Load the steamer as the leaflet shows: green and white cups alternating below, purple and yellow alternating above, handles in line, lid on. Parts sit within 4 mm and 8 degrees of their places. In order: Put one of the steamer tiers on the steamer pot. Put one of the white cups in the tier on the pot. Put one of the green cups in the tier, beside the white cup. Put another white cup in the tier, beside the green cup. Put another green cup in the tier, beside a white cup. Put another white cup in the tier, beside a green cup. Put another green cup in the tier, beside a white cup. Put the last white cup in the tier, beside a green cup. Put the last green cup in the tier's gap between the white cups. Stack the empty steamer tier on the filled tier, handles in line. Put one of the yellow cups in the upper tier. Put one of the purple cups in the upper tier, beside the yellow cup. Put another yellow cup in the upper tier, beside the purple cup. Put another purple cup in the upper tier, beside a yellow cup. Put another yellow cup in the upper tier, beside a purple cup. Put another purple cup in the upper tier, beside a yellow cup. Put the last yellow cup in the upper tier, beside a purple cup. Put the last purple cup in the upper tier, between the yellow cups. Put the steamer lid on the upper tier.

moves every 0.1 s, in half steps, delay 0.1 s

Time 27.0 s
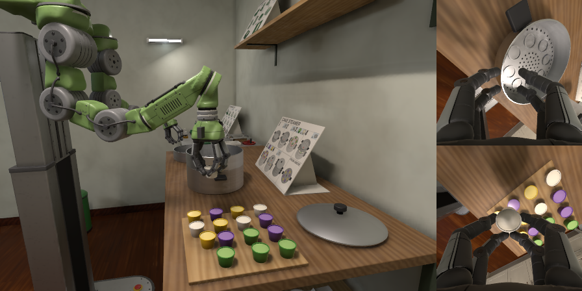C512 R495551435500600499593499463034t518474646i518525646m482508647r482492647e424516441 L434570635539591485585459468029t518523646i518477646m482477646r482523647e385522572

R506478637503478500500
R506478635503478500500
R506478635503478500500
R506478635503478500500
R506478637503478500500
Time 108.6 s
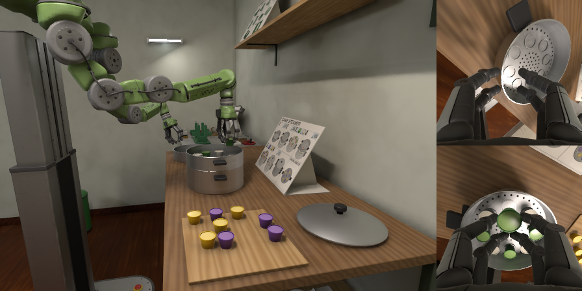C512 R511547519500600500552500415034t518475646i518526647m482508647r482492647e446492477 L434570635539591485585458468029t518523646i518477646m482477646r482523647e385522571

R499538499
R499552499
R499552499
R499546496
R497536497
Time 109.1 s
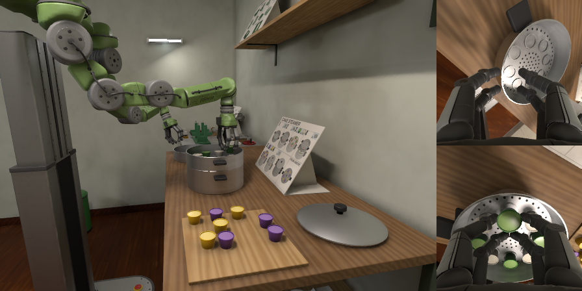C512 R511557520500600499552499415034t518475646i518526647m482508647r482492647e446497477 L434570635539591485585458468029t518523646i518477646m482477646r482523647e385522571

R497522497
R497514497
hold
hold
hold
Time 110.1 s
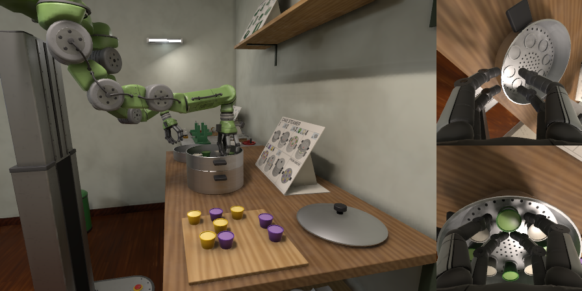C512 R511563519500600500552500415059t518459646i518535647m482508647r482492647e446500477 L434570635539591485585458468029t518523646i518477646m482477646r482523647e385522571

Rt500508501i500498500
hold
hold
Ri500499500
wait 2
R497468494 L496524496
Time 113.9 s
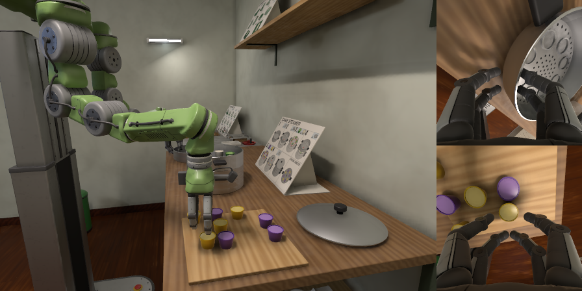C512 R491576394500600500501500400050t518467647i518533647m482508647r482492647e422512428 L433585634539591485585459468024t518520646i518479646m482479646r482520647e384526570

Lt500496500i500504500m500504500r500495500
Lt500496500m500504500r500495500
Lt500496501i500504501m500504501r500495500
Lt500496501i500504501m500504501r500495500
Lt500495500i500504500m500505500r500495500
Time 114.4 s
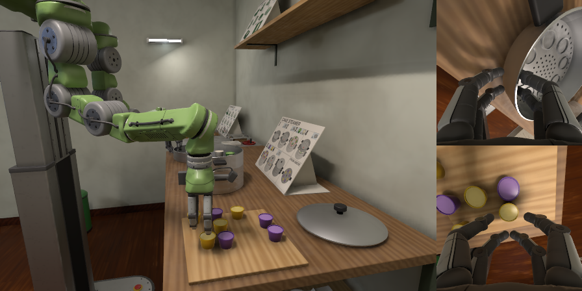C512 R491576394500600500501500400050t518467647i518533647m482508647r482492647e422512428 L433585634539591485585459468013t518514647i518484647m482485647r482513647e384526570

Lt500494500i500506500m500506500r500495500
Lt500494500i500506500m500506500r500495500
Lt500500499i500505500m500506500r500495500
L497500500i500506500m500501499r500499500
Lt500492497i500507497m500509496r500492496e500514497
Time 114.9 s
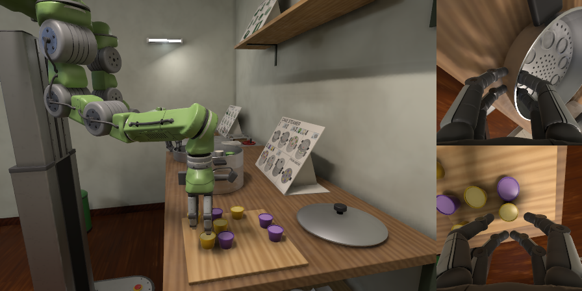C512 R491576394500600500501500400050t518467647i518533647m482508647r482492647e422512428 L433585634539591485585459468003t518510647i518491647m482490648r482508648e384526570

Lt500481492i500519490m500522489r500478488
Lt500473486i500529481m500533480r500466478
L499496499t500472484i500533478m500536476r500464475
L499482499
L500462500
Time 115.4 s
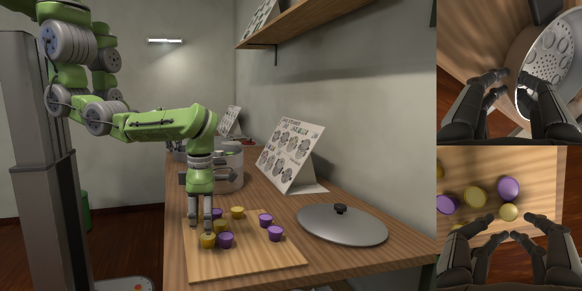C512 R491576394500600500501500400050t518467647i518533647m482508647r482492647e422512428 L433585634538591486586459468000t518508647i518493646m482491647r482506647e384527570

R499498499 L502430496i500533477
L503406489e501486501
L509392480
L516390474499502496500
L525394462
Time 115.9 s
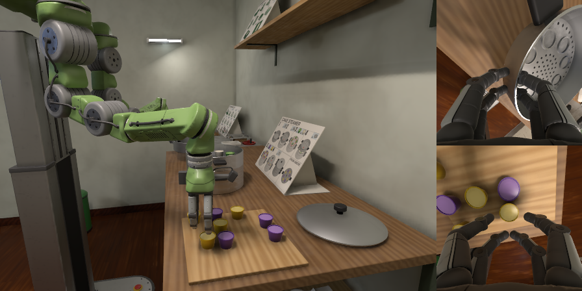C512 R491576394500600500501500400050t518467647i518533647m482508647r482492647e422512428 L434568633538592486586460468000t518507647i518493646m482491647r482506647e385524569

L531404451
L540418435497502497500
L546432423
L553450414496504496500
L558466410
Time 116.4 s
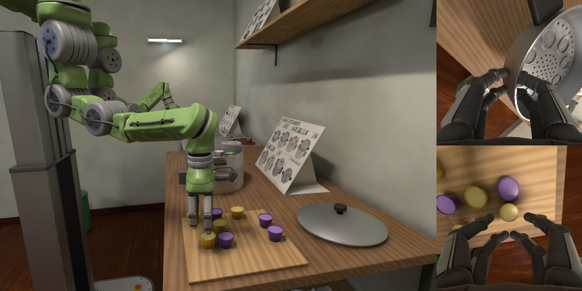C512 R491576394500600500501500400050t518467647i518533647m482508647r482492647e422512428 L444544617537592487586460467000t518507647i518493646m482491647r482506647e387518562

L556476405
L552482404
L546484401497502497500
L544484398
L537482396
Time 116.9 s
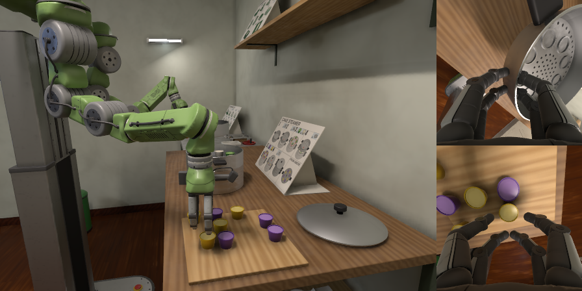C512 R491576394500600500501500400050t518467647i518533647m482508647r482492647e422512428 L458540591537592486585461466000t518507647i518493646m482491647r482506647e388521552

L533482395497502494500
L525484393
L521484394
L516484391497502497500
L511484390
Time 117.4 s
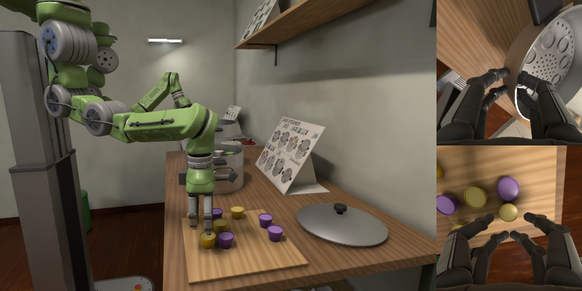C512 R491576394500600500501500400050t518467647i518533647m482508647r482492647e422512428 L466537564537592486585460465000t518507647i518493646m482491647r482506647e386524544

L507486391
L506490390496502496500
L504498391e491510481
Re501496499 L506506398e495514486
L504518419497502497500
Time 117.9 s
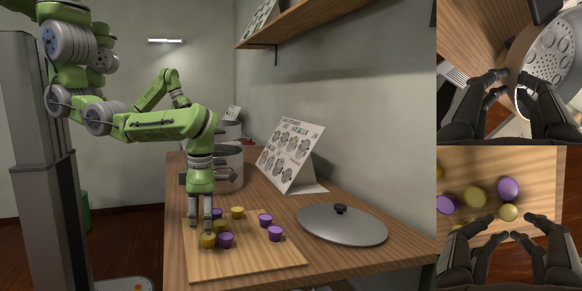C512 R491576393500600500501500400050t518467647i518533647m482508647r482492647e422512428 L468536535537592485585460464000t518507647i518493646m482491647r482506647e384526539

L503528445
L499526473
L499516490
L497506500
hold
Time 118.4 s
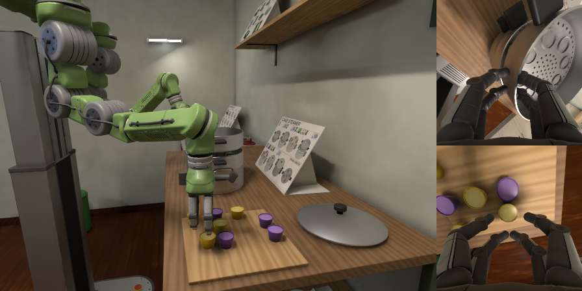C512 R491576393500600500501500400050t518467647i518533647m482508647r482492647e422512428 L469542524537592485584460464000t518507647i518493646m482491647r482506647e383530538

L497496503497500494500
hold
Lt500474485i500534477
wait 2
L497494503497500494500
L496494504
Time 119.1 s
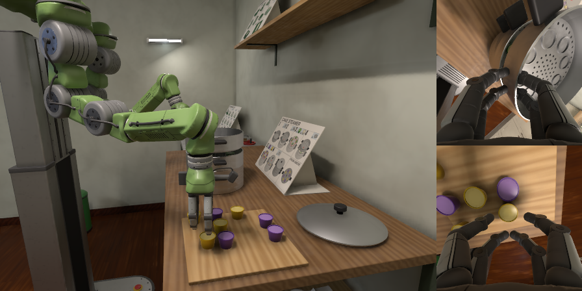C512 R491576393500600500501500400050t518467647i518533647m482508647r482492647e422512427 L469542524538591484584459464000t518507647i518493646m482491647r482506647e382530538

hold
hold
hold
L499510501499502499500
L499522501500502500500
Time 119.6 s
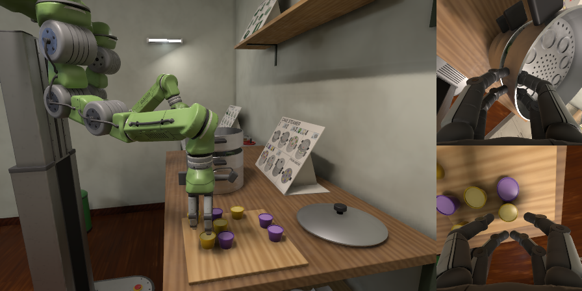C512 R491576393500600500501500400050t518467647i518533647m482508647r482492647e422512428 L469542525538591484584458464000t518507647i518493646m482491647r482506647e382531538

L499522501500502500500
L497512500
L496508501
L496506501
hold
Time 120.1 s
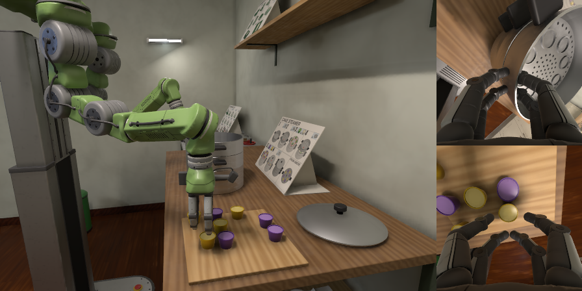C512 R491576393500600500501500400050t518467647i518533647m482508647r482492647e422512428 L469548525536592484584460463000t518507647i518493646m482491647r482506647e381532538

L499496501497500497500
hold
hold
L496500501500500500500t500480489i500527483m500528484r500472482
Lt500493497i500510496m500510496r500490495
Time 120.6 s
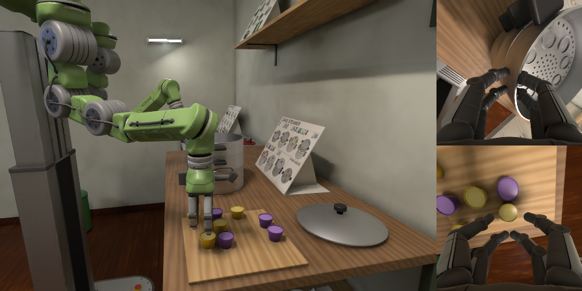C512 R491576393500600500501500400050t518467647i518533647m482508647r482492647e422512427 L469548525536592484584460463000t518507647i518493646m482491647r482506647e381532538

Lt500501500i500499500m500499500r500501500
Lt500501500r500501500
Lt500501500i500498500m500498500r500501500
Lt500502499i500498500m500497500r500501499
Lt500505499i500494500m500494500r500506499
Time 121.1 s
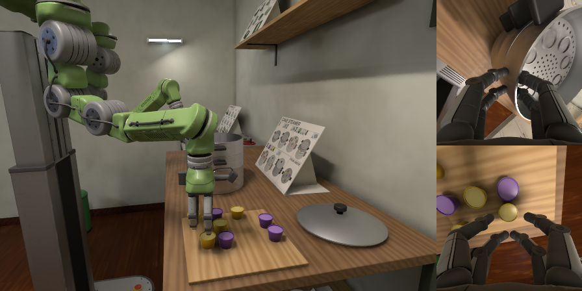C512 R491576393500600500501500400050t518467647i518533647m482508647r482492647e422512427 L469548525536592484584460463003t518510648i518491646m482489647r482509647e381532538

Lt500511499i500489500m500489500r500513499
Lt500512500i500488500m500489500r500514500
Lt500508500m500493500r500509500
Lt500503500i500495500
hold
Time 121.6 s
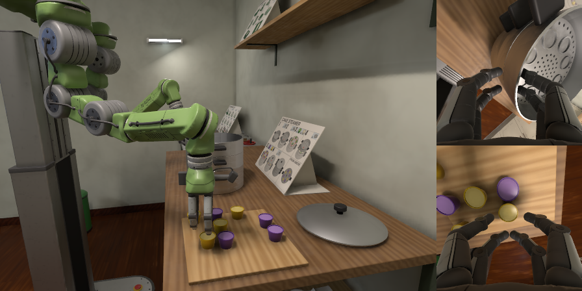C512 R491576393500600500501500400050t518467647i518533647m482508647r482492647e422512427 L469548525536592484584460463029t518523647i518479646m482478647r482523646e381532538

L499494501
L499474501
L499452501
L498434513
L501430527
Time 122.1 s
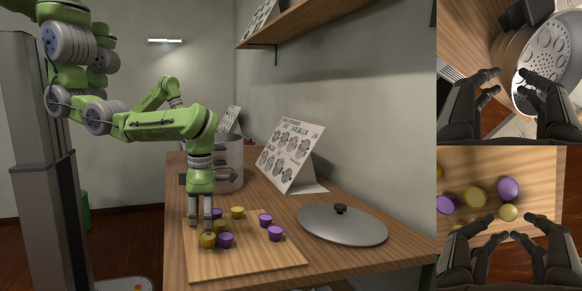C512 R491576393500600500501500400050t518467647i518533647m482508647r482492647e422512428 L469542525536592484584460463030t518523647i518477646m482477647r482523646e384528538

L504454554
L508488581
L510516598
L511532605
L511540605
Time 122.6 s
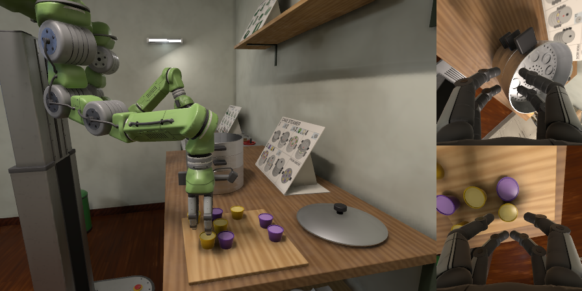C512 R491576393500600501501501400050t518467647i518533647m482508647r482492647e422512427 L471536543536592483584460463030t518523647i518477646m482477647r482523646e388525542

L511538605
L510538604
L510536601
L508532586
L505524567
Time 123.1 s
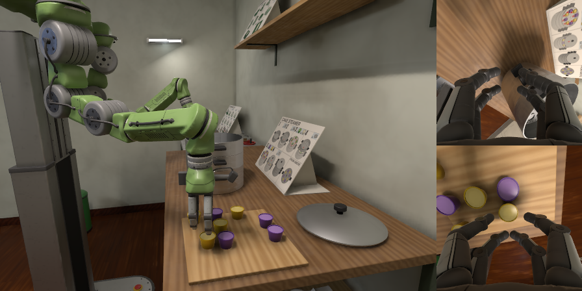C512 R491576393500600501501501400050t518467647i518533647m482508647r482492647e422512427 L475546567536592483584460463030t518523647i518477646m482477647r482523646e392526548

L503514541
L501506524
L498502510
R497502500
R497518503
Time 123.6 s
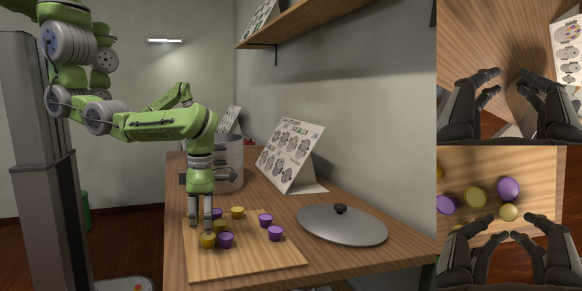C512 R491576394500600500501500400050t518467647i518533647m482508647r482492647e422512428 L476550578536592483584460463030t518523647i518477646m482477647r482523646e395526552

R497536503
R497540503499502499500
R499534501
R499524501
R497514500
